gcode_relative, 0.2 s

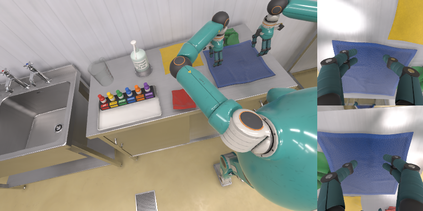R 514 -134 992, 0 0 -100, -100 0 0, 60, tips 0 -39 145, 12 38 147, -12 38 147. L 522 112 993, 1 -1 -100, 100 1 1, 60, tips 0 39 145, 12 -38 147, -12 -38 146. Base. Camera -108 434 1665, 53 6 -85, -18 -97 -18

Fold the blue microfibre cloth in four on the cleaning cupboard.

T1 G91 G1 X8.3 Y-9.2 Z-1.9 A0.0 B0.0 C0.0 S59.7
T2 G91 G1 X5.0 Y-3.8 Z-0.5 A0.0 B0.0 C0.0 S60.1
